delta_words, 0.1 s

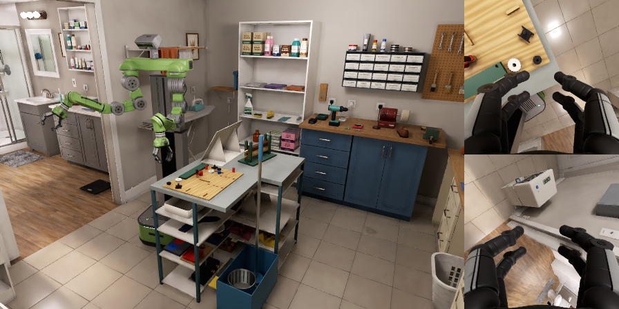R -1253 564 2032, -58 71 -41, -58 -71 -40, 53, tips 19 -34 146, 18 35 146, -18 35 146, -18 -34 146. L -430 722 1807, 7 99 -11, -84 0 -54, 36, tips 18 26 147, 18 -26 147, -18 -27 147, -18 26 147. Base. Camera 896, 0 35 94, 100 -1 0

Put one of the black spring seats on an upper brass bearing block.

R right 0 open 1t500500500i500500500m500500500r500500500 L right 33 down 37 near 20 tipaway 2 ccw 21 tipleft 1 close 1t500500500i500500500m500500500r500500500 B500500500
